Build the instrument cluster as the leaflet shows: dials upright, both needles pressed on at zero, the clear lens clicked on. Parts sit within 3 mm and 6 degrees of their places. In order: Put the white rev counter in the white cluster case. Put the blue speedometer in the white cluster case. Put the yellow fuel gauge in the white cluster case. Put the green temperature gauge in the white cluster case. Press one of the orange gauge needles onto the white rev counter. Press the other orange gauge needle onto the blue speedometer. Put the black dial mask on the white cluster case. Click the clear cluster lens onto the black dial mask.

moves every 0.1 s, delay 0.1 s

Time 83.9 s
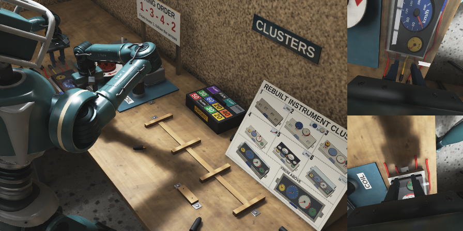C538 R415751590500600500418500443031e475678549 L368749658498600501418499442031e313698608

hold
hold
L500500500
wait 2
R501503499499500499500 L500503500
R501505499 L500507499499500499500
R501507499 L500508499
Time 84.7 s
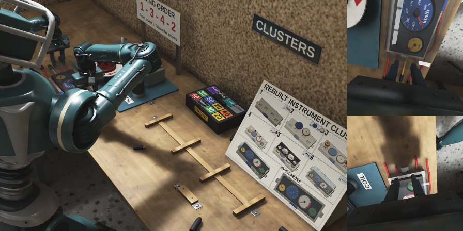C538 R415752590500600499418500443031e475678549 L369750658499600501418499442031e313698608

R501507499 L500507500
R501509499 L500508500
R501510499 L500509500
R500507500 L499506500
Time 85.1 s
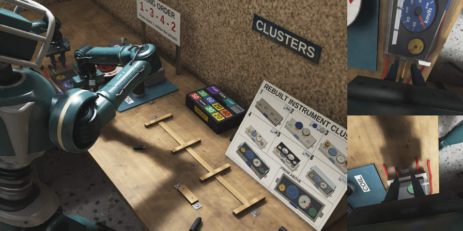C538 R415756590500600499418500443031e475680549 L369754657499600500418499442031e313700608

hold
hold
hold
R501503499 L500503500
R501507499 L500507500
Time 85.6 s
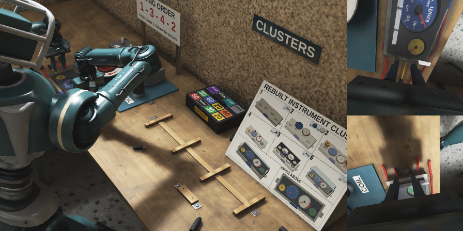C538 R415757590500600499418500443031e475681549 L369755657499600500419499442031e313701608

R500509500 L500509501
R500509500 L500508501
R501509500 L499509500
R501511500 L499511500
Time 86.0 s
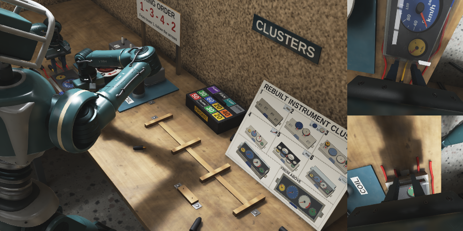C538 R415759590500600499418500443031e475682550 L369757657499600500418499442031e313701608

R501512500 L500512500
hold
hold
R501505500 L499505500
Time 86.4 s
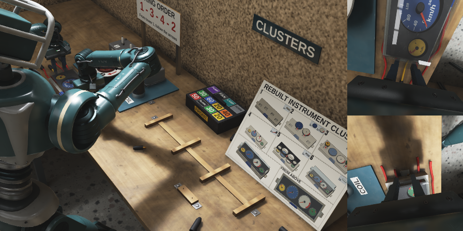C538 R415759590500600499418500443031e475682550 L369757657499600500418499442031e313702608

R501500500 L499500500
R500499500 L499498500
hold
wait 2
L500499500500500500500
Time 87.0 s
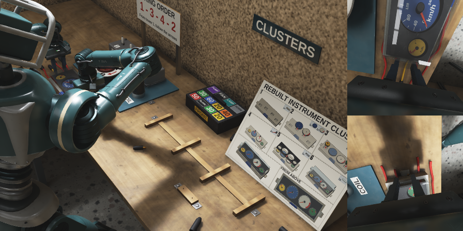C538 R415759590500600499418500443031e475682550 L369757657499600500418499442031e313702608

hold
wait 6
R500499499499501500511 L500499500500500500511
L500500500
hold
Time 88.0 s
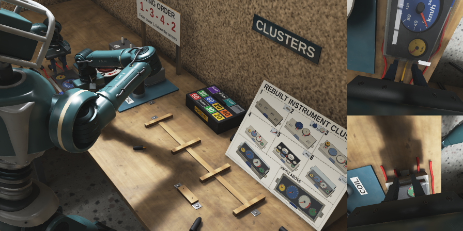C538 R415759589500600499418499443037e475682550 L369757658499600501419500442040e313701608

R501500500500500499500
hold
R500494500500500500500 L500494500
R500484500 L500483500
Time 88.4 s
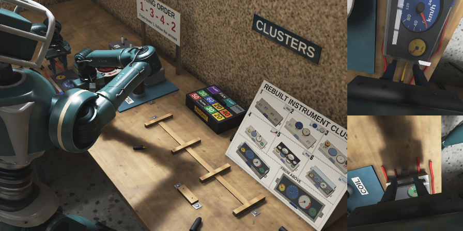C538 R416758589501600499418500443042e475681550 L369757657499600500419499442042e313701608

R500469500 L501468500
R500456499 L501456500
R500446497 L498447498
R501441493 L493443496
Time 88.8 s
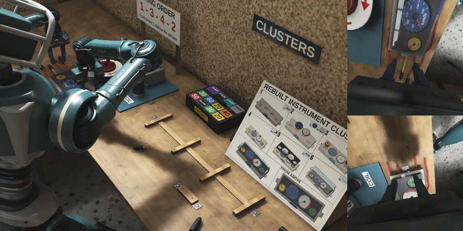C538 R416743589501600499418500443042e476676548 L369742657499600500418500442042e313696608

R504450481 L481452492
R509467467 L469469487
R510484464500500501500 L466485486
R508494472 L473495489
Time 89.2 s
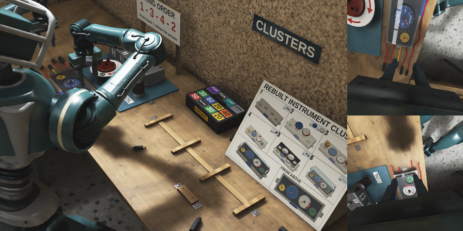C538 R418725580501600499418500443042e480666541 L359725653499600501419500442042e306689606

R505500484500500500500 L485499494
R502501494 L494501498
Re500496498
hold
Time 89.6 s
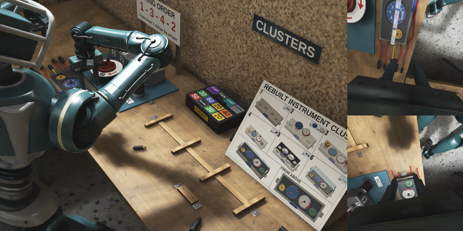C538 R420724574500600500418500443042e485664536 L354724651499600501419500442042e299689603

R500500500
hold
hold
hold
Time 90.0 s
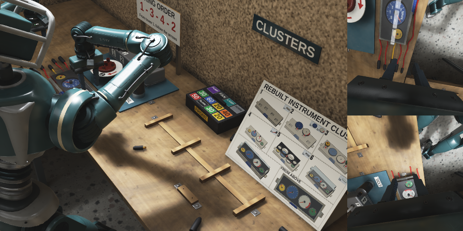C538 R420724574500600499418500443042e485663535 L354724651499600500419499442042e299689603

hold
hold
hold
hold
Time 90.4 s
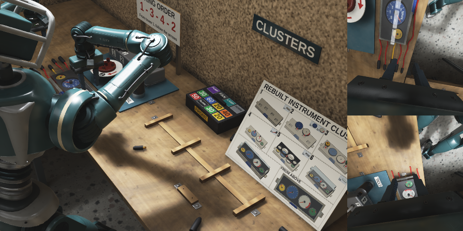C538 R420724574500600499418500443042e484663535 L354724651499600500419499442042e299689603

done
